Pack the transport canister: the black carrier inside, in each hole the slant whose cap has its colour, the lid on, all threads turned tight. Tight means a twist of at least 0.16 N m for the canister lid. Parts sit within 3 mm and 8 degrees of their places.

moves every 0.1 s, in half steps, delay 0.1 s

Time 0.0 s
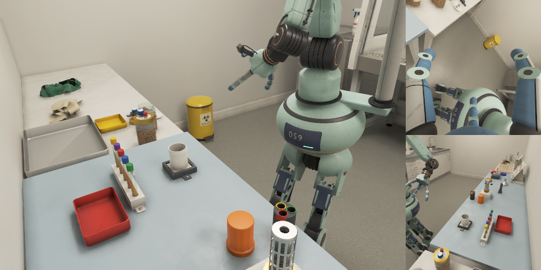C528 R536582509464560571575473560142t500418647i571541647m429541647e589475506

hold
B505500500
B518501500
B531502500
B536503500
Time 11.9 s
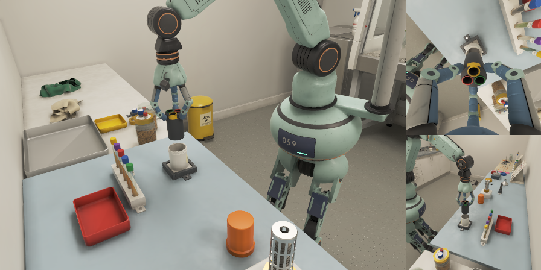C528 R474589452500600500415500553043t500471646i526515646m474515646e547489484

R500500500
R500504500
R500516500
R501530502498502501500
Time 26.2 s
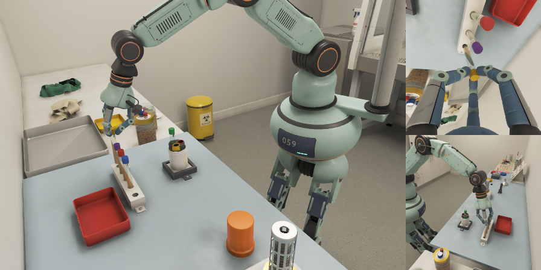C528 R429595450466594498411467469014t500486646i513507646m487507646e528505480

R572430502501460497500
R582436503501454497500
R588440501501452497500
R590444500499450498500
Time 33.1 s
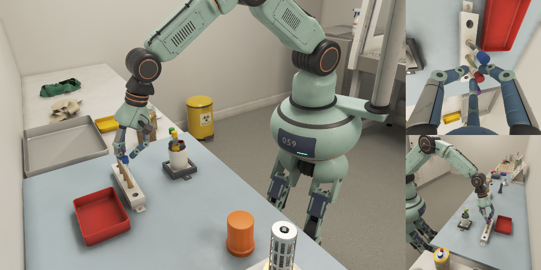C528 R441609432468594491406467494022t500482647i517510648m483510647e529508473

Rm505497499
Ri493497498m507497498
Ri492497497m508497497
Ri491497496m509497496
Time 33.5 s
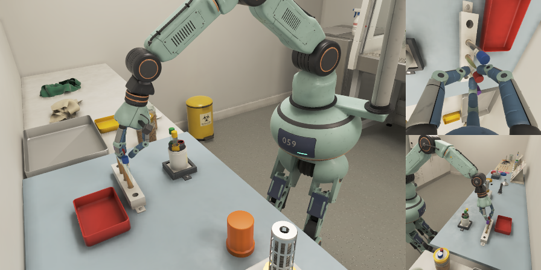C528 R441608432468594491406467494016t500485646i515507648m485507648e529508473

Ri489498496m510498496
Ri488499495m511499495
Ri488501495m512500495
R500498500
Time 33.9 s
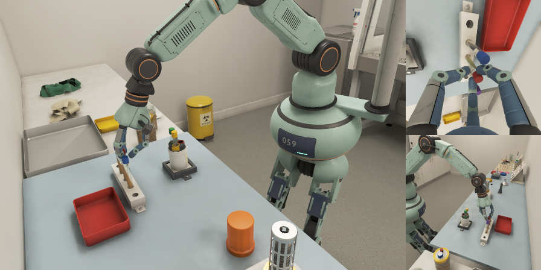C528 R441608432468594491406467494015t500485646i514507647m485507647e529508473

R500484500
R500464500
R504442502
R509428506500498500500
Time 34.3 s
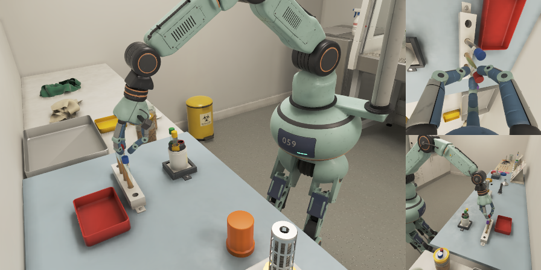C528 R441603432468594491406467494016t500485646i514508647m486507647e530507473

R524422516500490500500
R540422527500480500500
R556428536500472500500
R563436540501470497500
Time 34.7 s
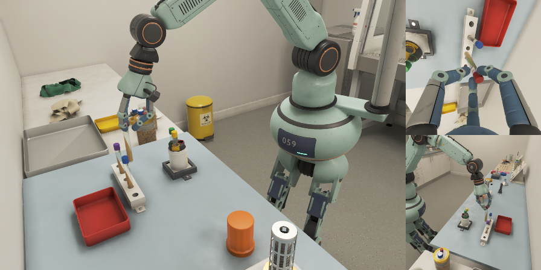C528 R447587436469594487407467484016t500485646i514509647m486507647e538497478

R566440541501470497500
R564444542499470498500
R563448540500472500500
R560454538500476500500
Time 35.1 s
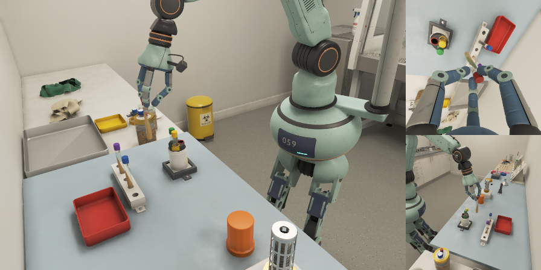C528 R463573446473594480414467462016t500485646i514509647m486507647e556483489

R546468528502484499500
R529482520502492499500
R513494509499496498500
R504498502
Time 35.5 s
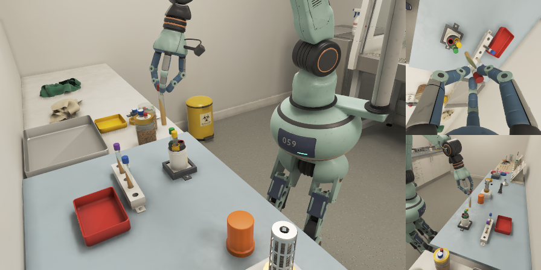C528 R470568450475594477417467455016t500485646i514509647m486507647e563480493

hold
R500500500502500499500
hold
hold
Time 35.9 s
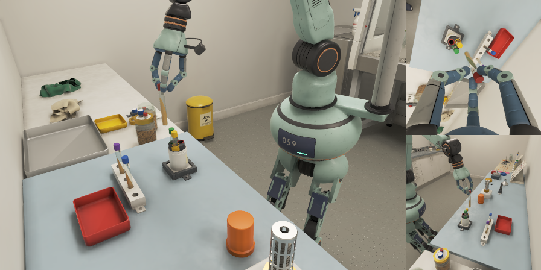C528 R470568450475594478417468454016t500485646i514509647m486507647e563480493

R514502508501504502500
R531506516503506501500
R542512521506508501500
R539522520506508501500
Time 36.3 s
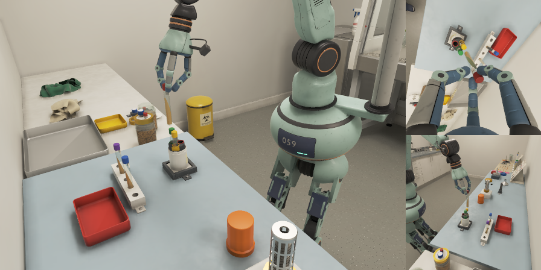C528 R476569453474594481416468457016t500485646i514509647m486507647e568478494

R526538515
R509550506
R501560502
R500558500
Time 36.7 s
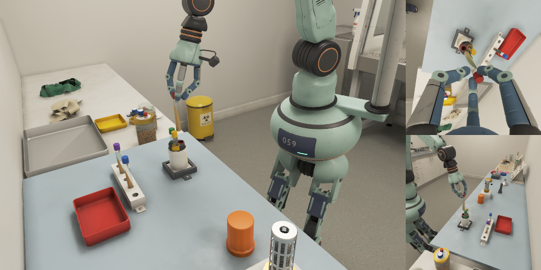C528 R479579455473595482415468458016t500485646i514509647m486507647e567478494

R500558500
R500560500
R500560500
R500558500
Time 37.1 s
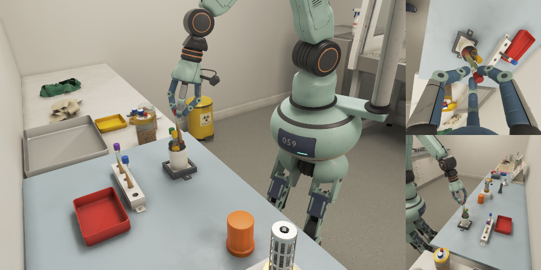C528 R479592455473595482415468458016t500485646i514509647m486507647e561481491

R500556500
R500548500
R501538502
R500526500
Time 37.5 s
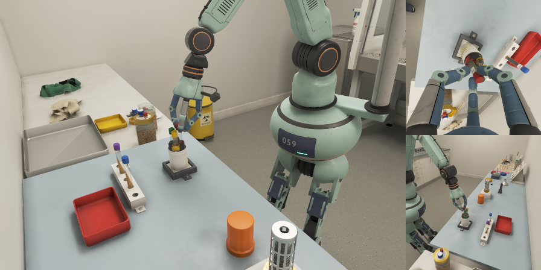C528 R479602455473595482415468458016t500485646i514509647m486507647e556483489

R500512500
R500504500
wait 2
Ri494499498m506500498
Ri499500500m500499500
Rt500498500i502501500m498501500
Rt500495500i503502500m496503500
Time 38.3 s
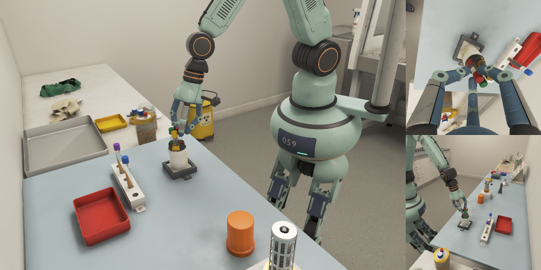C528 R479604455473595482415468458018t500485646i515509648m484507647e554484488

Rt500489500i509506499m491507499
Rt500479500i520512498m481512499
Rt500471501i527516499m474516500
Rt500476500i521512500m479513500
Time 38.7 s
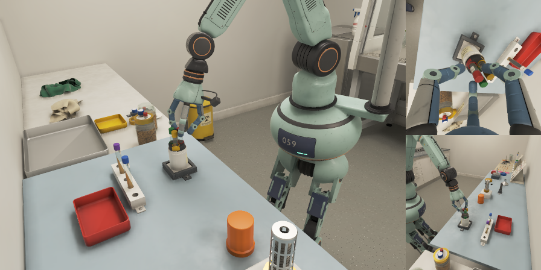C528 R479605455473595482415468458056t500464647i531519647m469517647e554484488

hold
Ri504502500
hold
hold
hold
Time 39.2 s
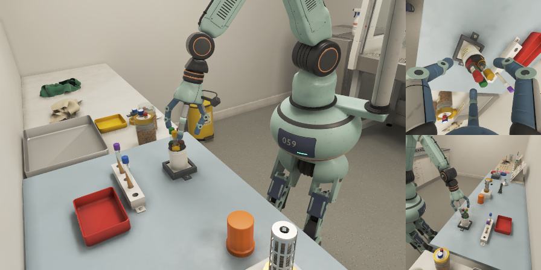C528 R479605455473595482415468458084t500450647i543525647m456525647e554484488

hold
R500488500
R500470500
R505456492503494501500
R509454480507482503500
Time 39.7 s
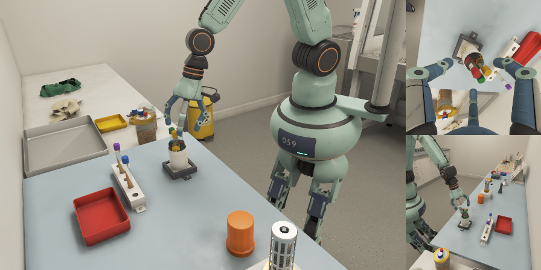C528 R479599455473595483416468456084t500450647i543525647m456525647e558482489

R516466462510468505500
R524484440513452509500
R527496431515442509500
R528500428517438508500
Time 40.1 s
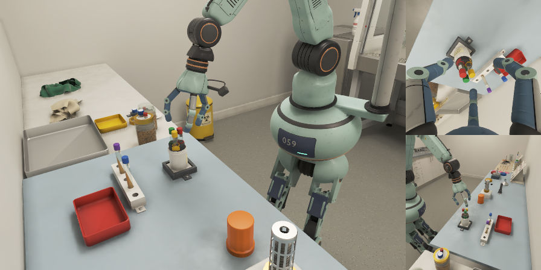C528 R484594443473595483437470429084t500450647i543525647m456525647e561482487

R528500432517438508500
R528500435517438508500
R525502439517436508500
R524502440519436507500
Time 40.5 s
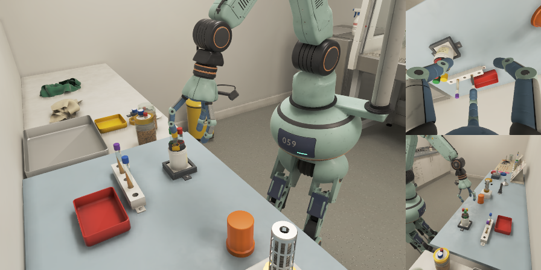C528 R489594431475595484473477407084t500450647i543525647m456525647e561483483

R524502440518436505500
R525500442518436505500
R523500443517436504500
R521500444517438504500
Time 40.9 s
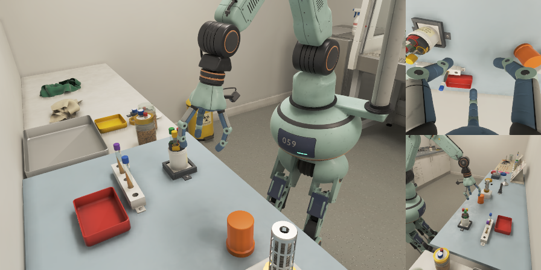C528 R495595416479597486526492404084t500450647i543525647m456525647e560486476

R522502446515438502500
R522502446515438502500
R524502445514436500500
R523500443513436499500
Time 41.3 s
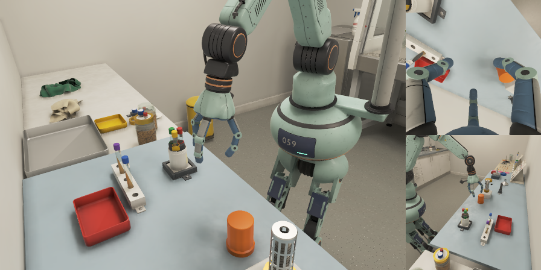C528 R500595404483598489568504426084t500450647i543525647m456525647e559489469

R522500441513436499500
R522500441513436499500
R525500439512434497500
R525502439511436495500
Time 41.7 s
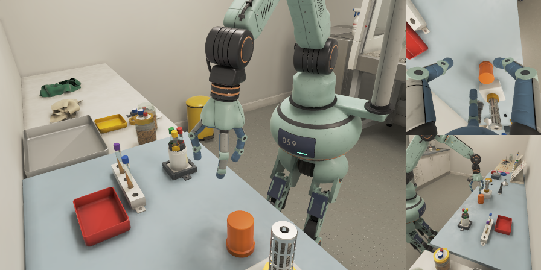C528 R505595392489599493594508467084t500450647i543525647m456525647e557495461

R526504436511436495500
R525506435510436494500
R523512438509438492500
R521524447506440491500
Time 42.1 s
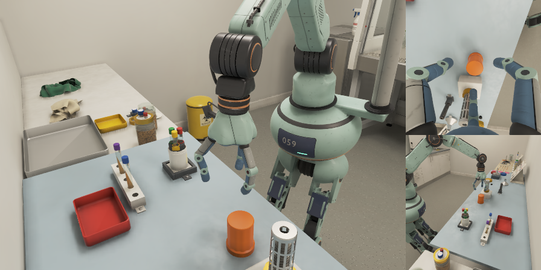C528 R511596378496600498599504515084t500450647i543525647m456525647e555505450

R517534459505450492500
R509536477502472496500
R504528491501488497500
hold
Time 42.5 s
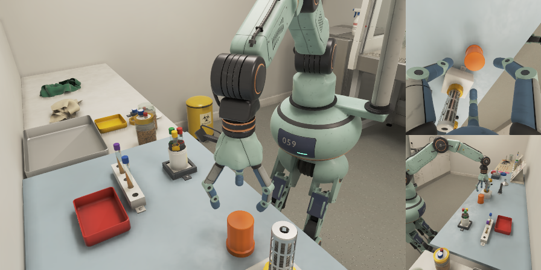C528 R514603372500600500592500539084t500450647i543525647m456525647e554512444

hold
hold
R500518500
R503536501
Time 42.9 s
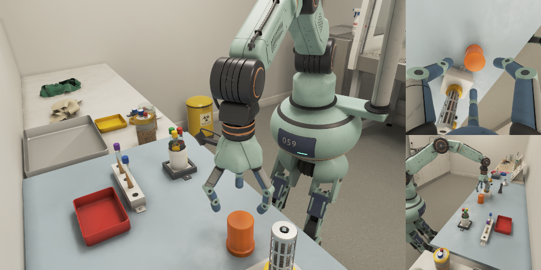C528 R514605372500600500592500539084t500450647i543525647m456525647e553513444

R503550501
R503556501
R501556502
R501552502
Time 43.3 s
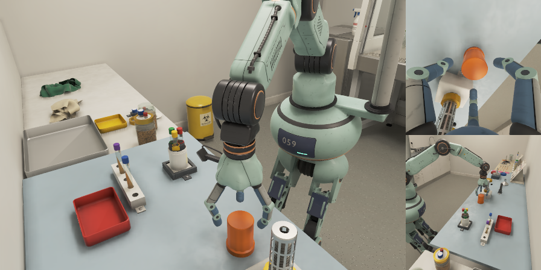C528 R514616372500600500592499539084t500450647i543525647m456525647e552517441

R500538500
R500524500
R500512500
hold
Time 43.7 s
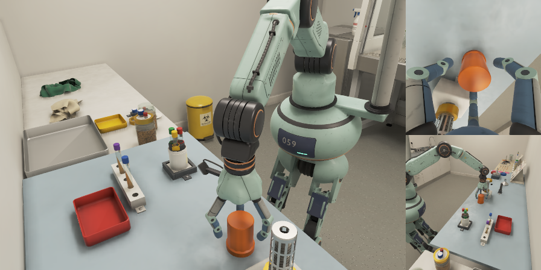C528 R514622372500600500592500539084t500450647i543525647m456525647e551519440

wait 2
Rt500512500i490494500m510494500
hold
Rt500512500i490494500m510494500
Rt500511500i489494500m511494500
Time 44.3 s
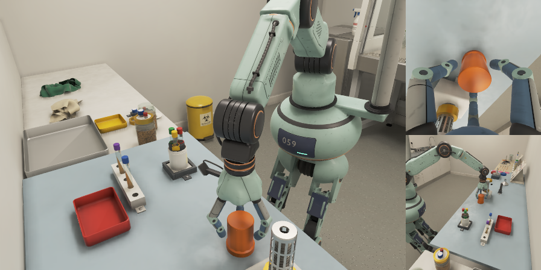C528 R514622372500600500592500539064t500461647i534520647m465520647e551519440

Rt500503499i496497499m504498499
Rt500510497i487492496m513493496
Rt500517494i478487490m522487491
Rt500522492i472485487m527484488
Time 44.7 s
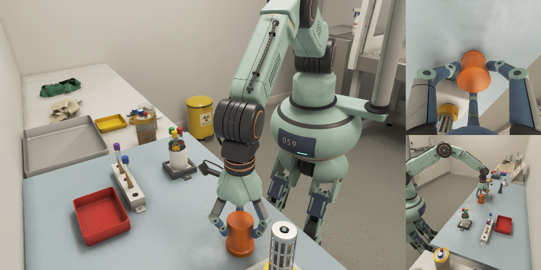C528 R514622372500600500592500539054t500466646i531517646m469518646e551519440

R500490500
R500474500i474486488
R498452501i474485488
R499432506m526486488
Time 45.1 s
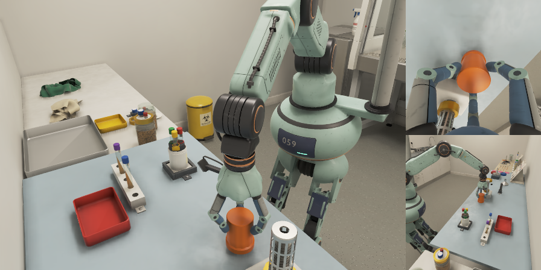C528 R514619372500600500592500539052t500467646i529517646m470517646e552518441

R496416512500502500500
R489410521500506500500
R481410533500508500500
R475416547502508499500
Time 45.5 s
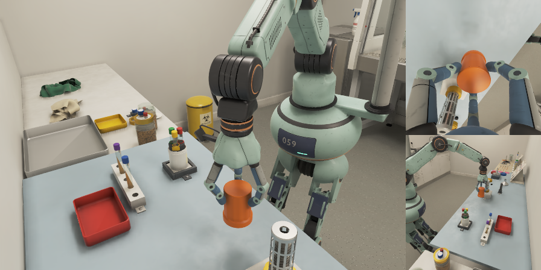C528 R512598377500600499593500536052t500467646i530517646m470517646e554507448

R470428561502508499500
R463440573500508500500
R460456579500510500500
R458470583502510499500
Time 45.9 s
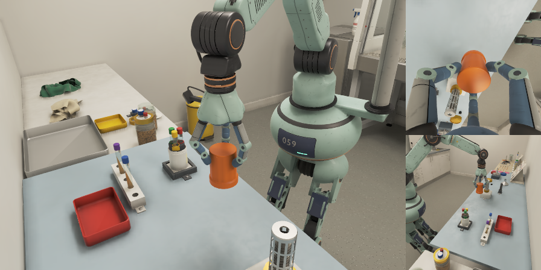C528 R504585392500600499596500529052t500467646i530517646m470517646e554498459

R456480584503508501500
R456488587501508502500
R457494589500506500500
R456496592502506499500
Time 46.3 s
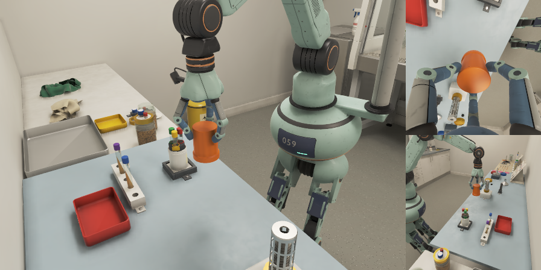C528 R495582411500600499597500524052t500467646i530517646m470517646e553492470

R455498590502506499500
R454498588501506502500
R455498590501506502500
R453498591500506500500
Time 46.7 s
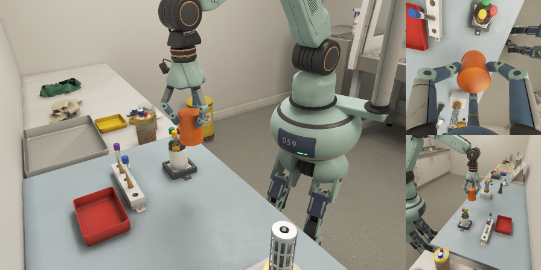C528 R485581431500600500598500519052t500467646i530517646m470517646e552489478

R456500587502506499500
R457498582503506501500
R466498566
R476500548
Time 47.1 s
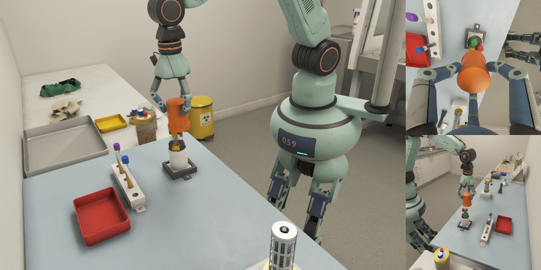C528 R476581448500600500599500515052t500467646i530517646m470517646e549488484

R487500527500502500500
R495500510
hold
hold
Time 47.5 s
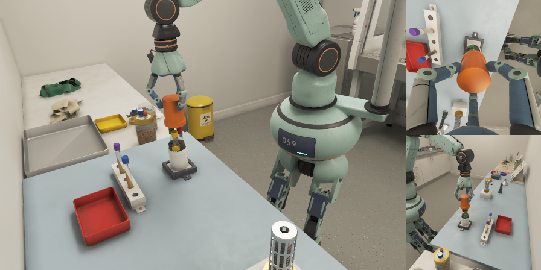C528 R474581452500600500599500515052t500467646i530517646m470517646e549488485

R497516499
R494532502
R497540502
R498544501
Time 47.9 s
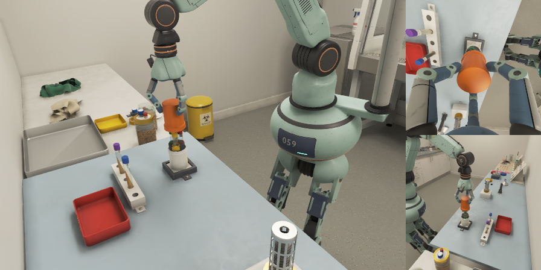C528 R474587452501600500599499515052t500467646i530517646m470517646e546489484

R500544500
R502544499
R500540500
R500534500
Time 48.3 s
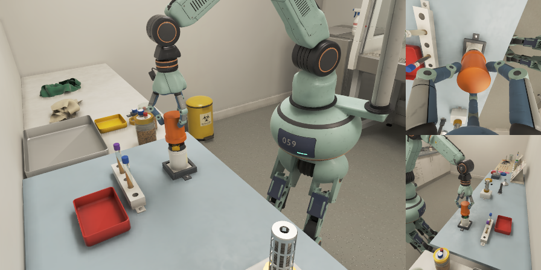C528 R474596452500600500599500515052t500467646i530517646m470517646e543492483

R500528500
R500522500
R500518500
R500518500i475484489
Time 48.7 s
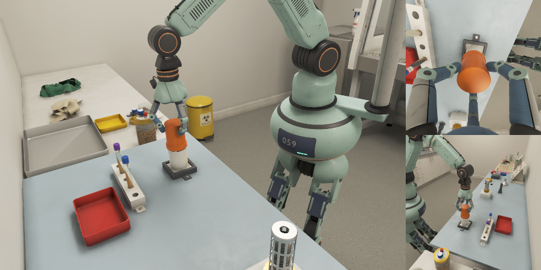C528 R474601452501600500599500515052t500467646i530517646m470517646e542493482

R500512500
hold
hold
hold
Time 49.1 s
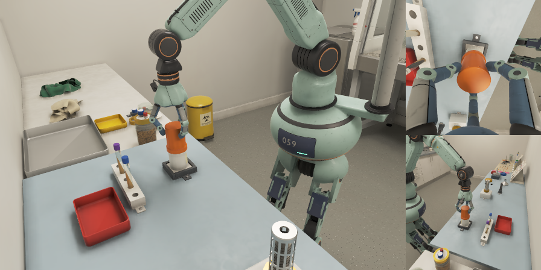C528 R474603452500600500599500515052t500467646i530517646m470517646e541494482

hold
hold
R500500500500514500500
R500502500500540500500
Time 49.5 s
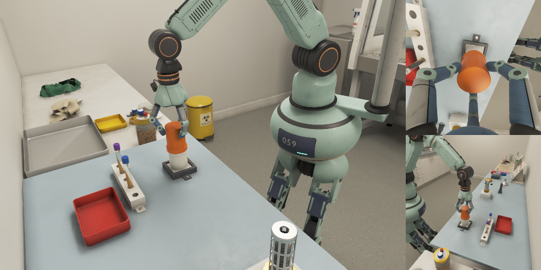C528 R474603452500600500599500511052t500467646i530517646m470518646e541494482

R500504500500570500500
R500506500500594500500
R500506500502606499500i473485488m524484489
R500504500502608499500
